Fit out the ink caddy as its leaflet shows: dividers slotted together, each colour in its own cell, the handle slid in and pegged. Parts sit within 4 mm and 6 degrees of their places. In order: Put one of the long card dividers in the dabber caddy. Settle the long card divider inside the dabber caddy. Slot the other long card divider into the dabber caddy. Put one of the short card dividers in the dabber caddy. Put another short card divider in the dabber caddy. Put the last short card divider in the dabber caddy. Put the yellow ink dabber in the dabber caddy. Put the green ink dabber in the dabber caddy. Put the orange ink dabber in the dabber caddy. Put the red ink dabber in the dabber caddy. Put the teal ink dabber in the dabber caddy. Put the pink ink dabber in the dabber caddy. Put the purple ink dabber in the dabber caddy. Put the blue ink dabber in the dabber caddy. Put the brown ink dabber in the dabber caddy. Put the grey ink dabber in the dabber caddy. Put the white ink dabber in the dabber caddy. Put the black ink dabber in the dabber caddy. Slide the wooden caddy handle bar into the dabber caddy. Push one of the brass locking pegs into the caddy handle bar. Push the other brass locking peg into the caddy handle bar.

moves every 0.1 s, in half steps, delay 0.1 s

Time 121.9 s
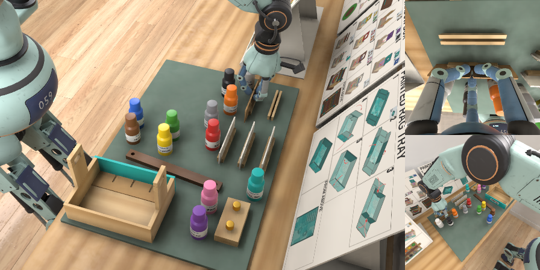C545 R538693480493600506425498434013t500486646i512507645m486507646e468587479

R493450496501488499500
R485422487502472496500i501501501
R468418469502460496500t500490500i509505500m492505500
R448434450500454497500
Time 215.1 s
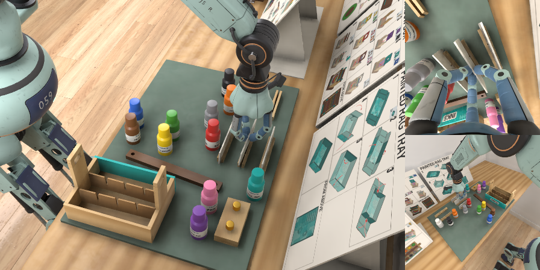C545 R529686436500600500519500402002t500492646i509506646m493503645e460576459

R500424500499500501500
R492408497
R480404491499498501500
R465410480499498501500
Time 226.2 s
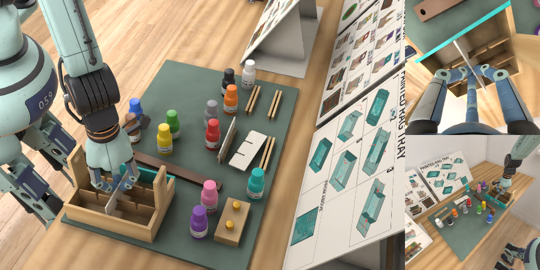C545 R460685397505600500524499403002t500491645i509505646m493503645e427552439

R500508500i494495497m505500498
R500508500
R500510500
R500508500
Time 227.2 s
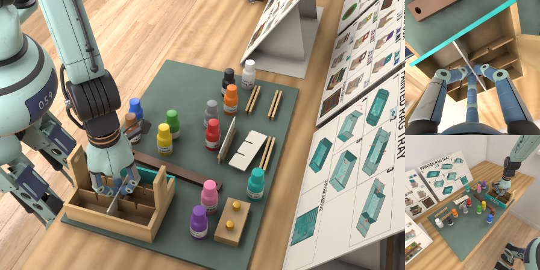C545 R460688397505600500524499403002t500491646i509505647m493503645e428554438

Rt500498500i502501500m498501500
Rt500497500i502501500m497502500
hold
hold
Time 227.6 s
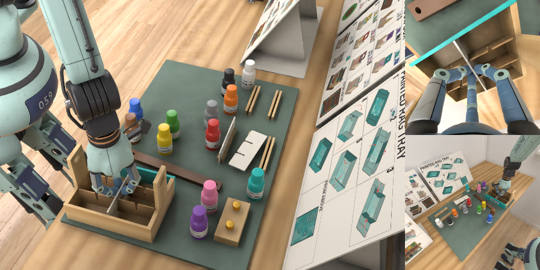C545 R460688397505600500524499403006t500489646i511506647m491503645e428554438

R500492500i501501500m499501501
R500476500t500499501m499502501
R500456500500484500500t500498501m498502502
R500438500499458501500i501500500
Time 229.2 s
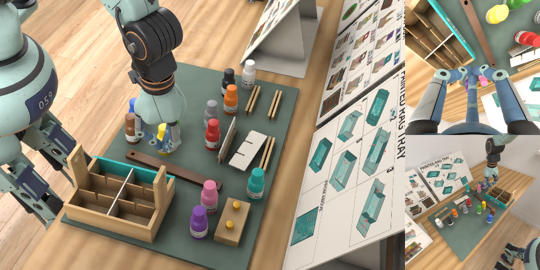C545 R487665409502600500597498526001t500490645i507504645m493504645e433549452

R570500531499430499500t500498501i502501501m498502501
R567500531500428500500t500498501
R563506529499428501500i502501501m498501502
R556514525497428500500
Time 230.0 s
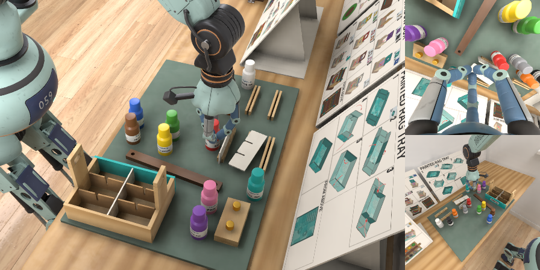C545 R510674419500600500521500598005t500489646i509505646m491505647e448562452

R500568500499440501500
R499558501499460499500
R500546503499478499500
R503528509
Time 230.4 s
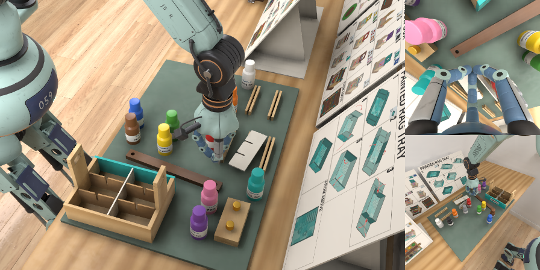C545 R510688419500600500482500598005t500489646i509505646m491505647e452569450

R505512514500498500500
R505504517
R506502519
R506500519
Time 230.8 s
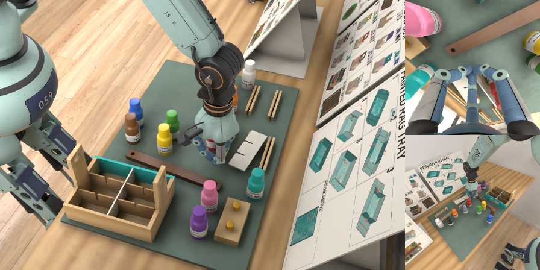C545 R511691422500600500480500598004t500489646i509505646m491503646e453570452

R504494516m500502500
R501482507m500503500
R505472511t500494500i506504500m493507500
R515466530
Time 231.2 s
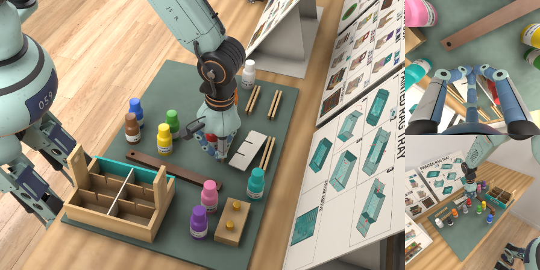C545 R511688425500600500480500598004t500489646i509505646m492505646e452568453

R525468556m494503500
R534472578
R533482576
R525490556
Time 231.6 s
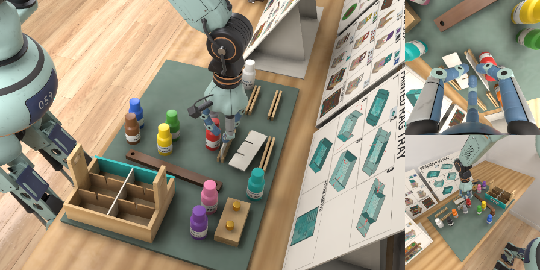C545 R517682438500600500480500598017t500484646i514508646m485509646e453565461

R515494530
R505496511
hold
R500500500
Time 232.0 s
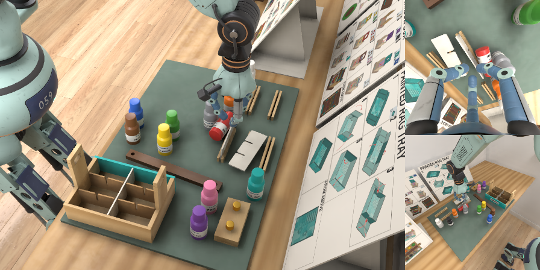C545 R520680444500600500480500598018t500484646i515509646m485509646e454565463

hold
hold
R500512497
R499524496
R499536493
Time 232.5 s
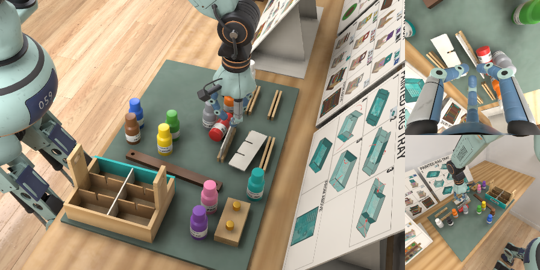C545 R520682444500600500480500598018t500484646i515509646m485509646e455567463

R499540493
R500536497
R500528500m501500500
R499514501
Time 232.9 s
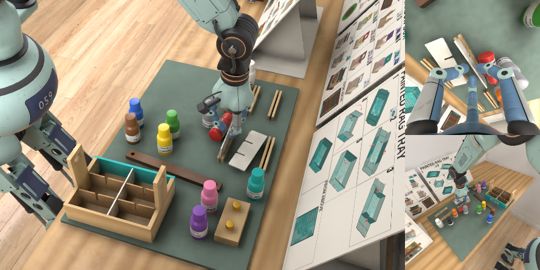C545 R520690443500600500480500598018t500484646i515509646m485509646e457571461

hold
R500500500
Rt500505500i496498500m503498500
hold
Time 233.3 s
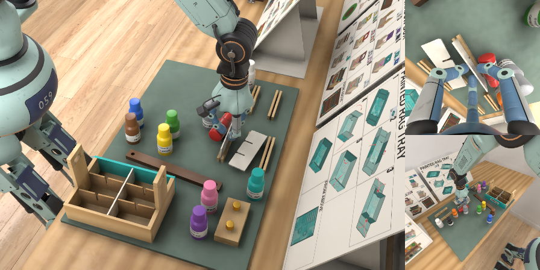C545 R520691443500600500480500598016t500484646i514508646m486508646e458571461

Ri496498500m503498500
Rt500503500i496497500m504498500
Rt500502499i498498499m502499499
Rt500505498i494496497m506496497
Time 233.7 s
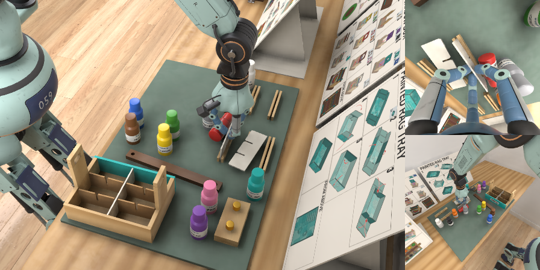C545 R520691443500600500480500598007t500489646i510506647m490506646e458571461

Rt500505497i494496496
Rt500505498m505497497
Ri494496497m504499499
Rm503500499
hold
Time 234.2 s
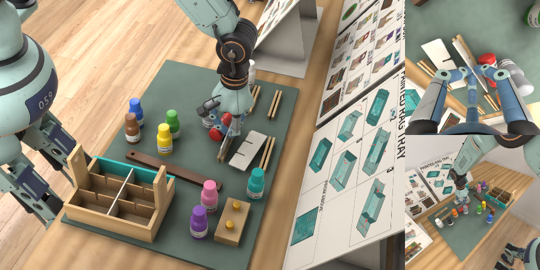C545 R520691443500600500480500598003t500491646i509506646m492504645e458571461

hold
R500494500
R500486500
R500482500
R500480500
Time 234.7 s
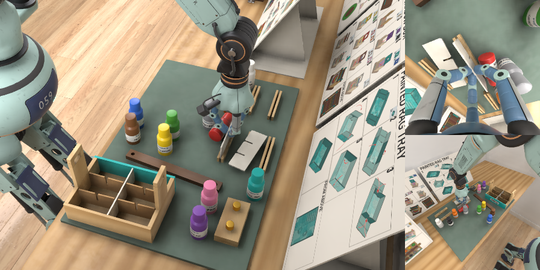C545 R520689443500600500480500598003t500491646i509506646m492504645e457570462

R500472500
R500460500i494495496m504501498
R499436499501500499500
R497414497503500500500
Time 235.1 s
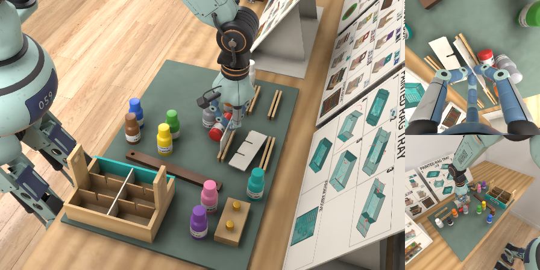C545 R520682443500600500480500598003t500491646i509506646m492504645e453564463

R490404490503498500500
R481406480503498500500
R466420463503500500500i495494496m503501499
R451436447503500500500
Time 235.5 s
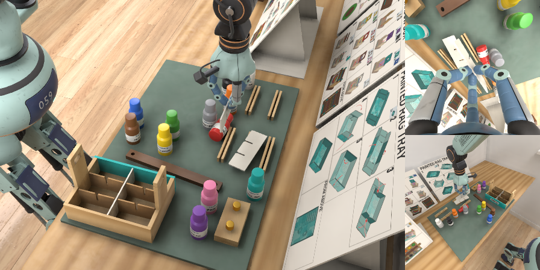C545 R518664440501600502480499598003t500491645i509506646m492504645e446557463

R437458436
R432478430503500500500i494497497m503498498
R430492428
R429498427
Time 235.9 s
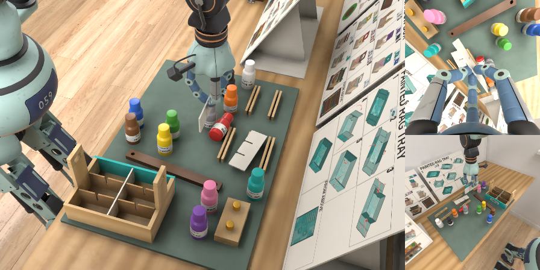C545 R503654425502600504480496598003t500491645i509506646m492504644e434548458

R429500427501498501500
R428502425
R430508428503500500500
R432516430i495495497m504500498
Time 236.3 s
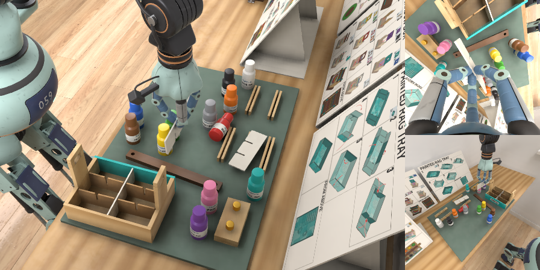C545 R487654410502600506479495598003t500491645i509506646m492504644e428546452

R437536433
R445556444500500500500
R460574460503498500500
R477582475
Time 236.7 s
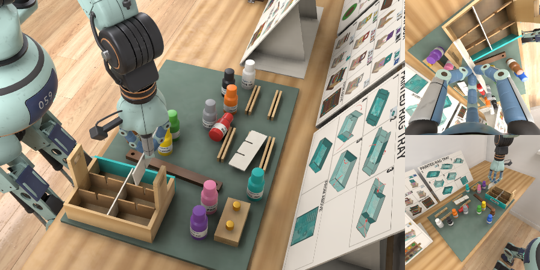C545 R474663397502600508479493598003t500491645i509506646m492504644e428550443

R488568487500500500500
R496544496
R499520501
R499506501
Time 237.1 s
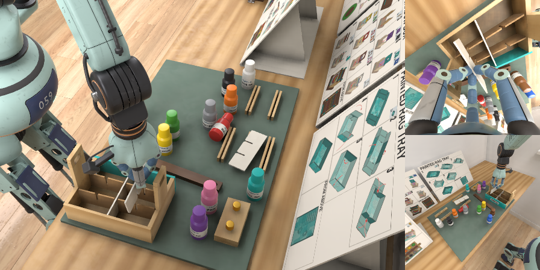C545 R472676394502600509479492597003t500491645i509506646m492504644e430555438

hold
hold
Rm503501499
hold
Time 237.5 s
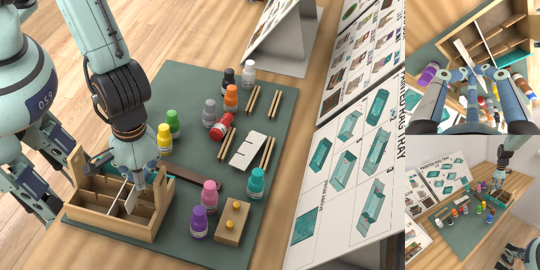C545 R472676394502600508479492597003t500491645i509506646m492504644e430555438

hold
R500500497499498501500
R500504494498498504500
R499506493496496507500
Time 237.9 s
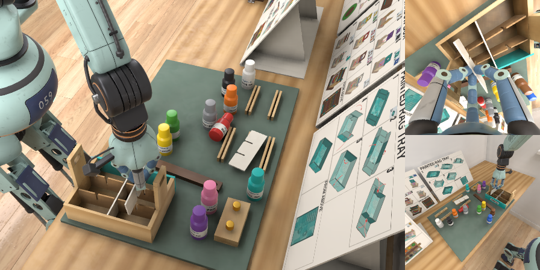C545 R472677394501600508478493597003t500492645i509506646m492504644e431555438

R499506493
R499506496
R499510499499500501500
R499510499
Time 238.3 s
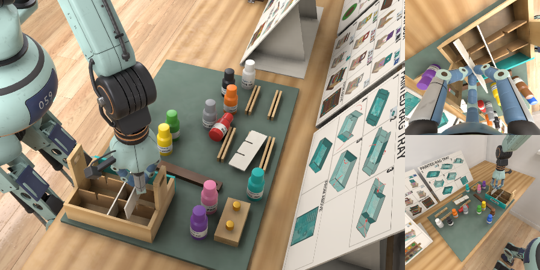C545 R471678392499600506477494597003t500492645i509506646m492504644e432556438

R501510499497500503500
R501508501494500503500
R501508504493500501500
R501506504493500501500
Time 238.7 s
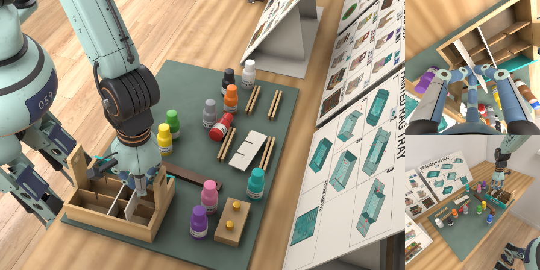C545 R472680393497600502477497597003t500492645i509506646m492504644e433557438

R500508503494500503500
R501510501496500501500
R501512501496500501500
R500510503i495494496
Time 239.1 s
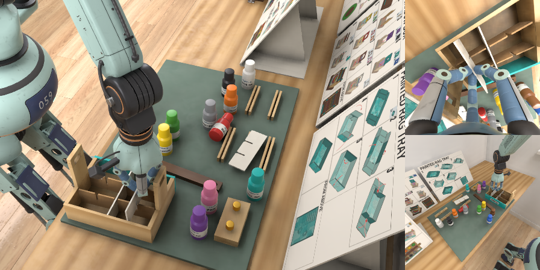C545 R472682393496600499477500597003t500492645i509506646m492504644e434557439

R500510503
R500512500
R500512500
R500510500
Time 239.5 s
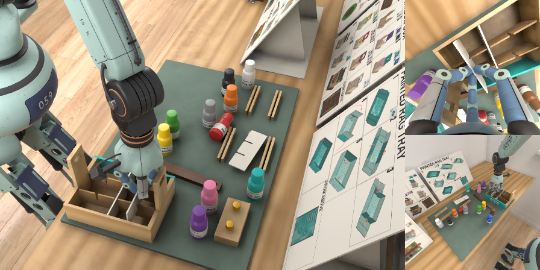C545 R472685393496600498477501597003t500492645i510505645m492504644e435558438

R500510500
R500510500
R500508500
R500510500
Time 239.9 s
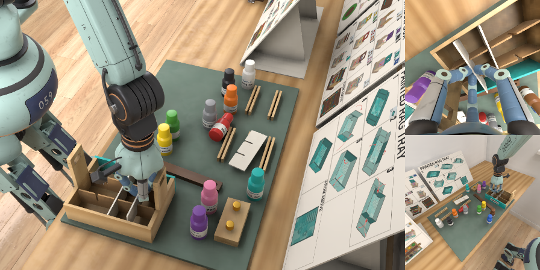C545 R472687393496600498477501597003t500492645i510505645m492504644e436560438

R500508500
R500504500
hold
hold
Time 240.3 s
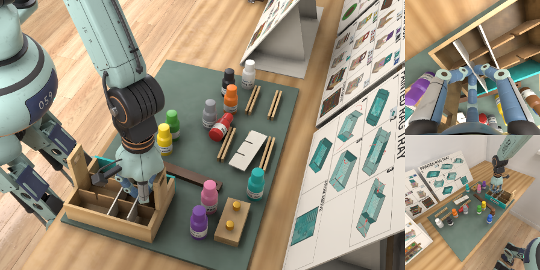C545 R472688393496600498477501597003t500492645i510505645m492504644e436560437

Rt500502499i497497498m502501500
Rt500501500i499500500m501500500
Rt500498500i502501500m498501500
hold
Rt500498500
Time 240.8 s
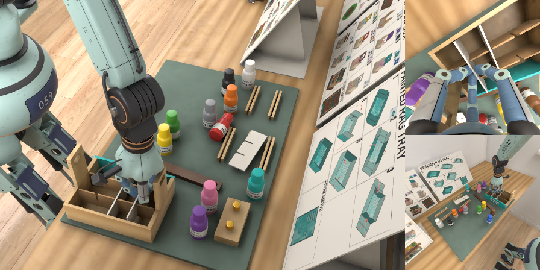C545 R472688393496600498477501597005t500491646i511507646m492504644e436560437

hold
R500492500m501500500
R500476500m501500500
R500452500500506500500t500498500m499501501
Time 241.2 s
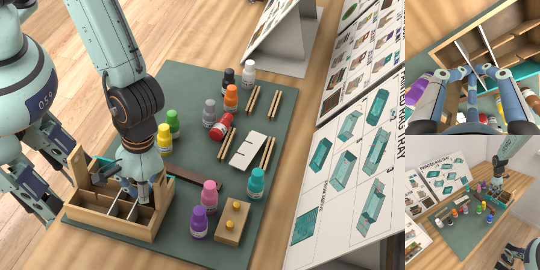C545 R472686393496600498477501597007t500489646i512507646m491505644e435559438

R500422500499518499500t500497501i500500501m498501502
R507406504499530499500t500497501i501501501m497502502
R521404516499538499500
R544420530500542497500t500488500i510506500m489506500
